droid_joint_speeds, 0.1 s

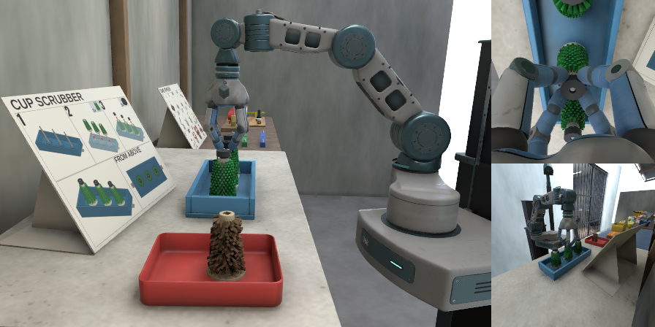R joints 120 -101 34 58 5 88 37, 415 -301 134, 0 0 -100, 48 -88 0, 24, tips 0 -21 155, 21 0 157, 0 21 156, -22 0 157. Torso joints 463. Base. Camera 640 712 329, -26 -94 -23, -97 26 2

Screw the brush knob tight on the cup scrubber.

[-0.03, -0.10, 0.03, -0.04, 0.76, 0.02, 1.46, 0.94, 0.000, 0.000, 0.000, 0.000, 0.000, 0.000, 0.000, 0.000, 0.000, 0.000, 0.000, 0.000, 0.001, 0.000, 0.000, 0.00]
